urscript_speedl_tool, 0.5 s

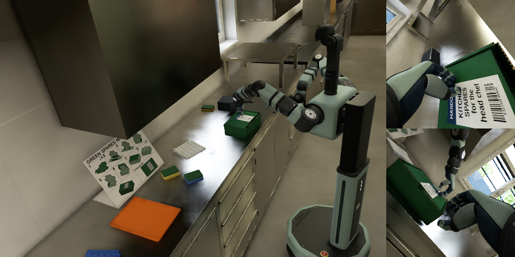R 390 954 1861, -50 83 25, -77 -56 31, 40, tips 12 14 105, 17 65 105, 3 66 106, -10 66 102. L 207 983 1920, 5 100 -1, -7 -1 -100, 16, tips 13 -25 104, 18 -53 105, 3 -54 105, -10 -54 102. Base. Camera 1975, -7 48 87, 99 14 0

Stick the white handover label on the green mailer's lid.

speedl(in_tool([-0.112, -0.098, -0.073, 0.64, 0.12, -0.21]), a=5) # right
rq_move(130) # right
set_thumb([0.000, 0.000, 0.000]) # right
set_index([0.000, 0.000, 0.000]) # right
set_middle([0.000, 0.000, 0.000]) # right
set_ring([0.000, 0.000, 0.000]) # right
speedl(in_tool([0.038, 0.033, 0.016, 0.00, 0.00, 0.00]), a=5) # left
rq_move(204) # left
set_thumb([0.000, 0.000, 0.000]) # left
set_index([0.000, 0.000, 0.000]) # left
set_middle([0.000, 0.000, 0.000]) # left
set_ring([0.000, 0.000, 0.000]) # left
set_base([0.000, 0.000, 0.000])
